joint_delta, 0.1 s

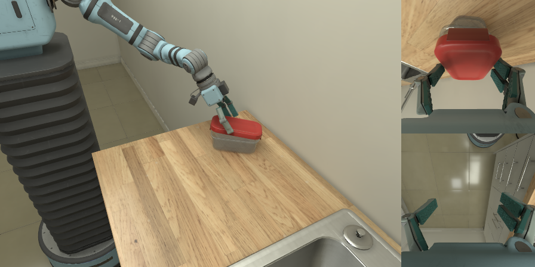R joints 70 0 45 0 -115 0, 553 -212 216, 0 0 -100, 0 100 0, 120. L joints 19 46 76 25 -72 49, 456 571 91, 39 38 -84, -81 57 -13, 97. Torso joints 488. Camera 1077 155 621, -71 35 -62, 44 90 1

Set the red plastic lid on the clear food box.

L465496534474520533490
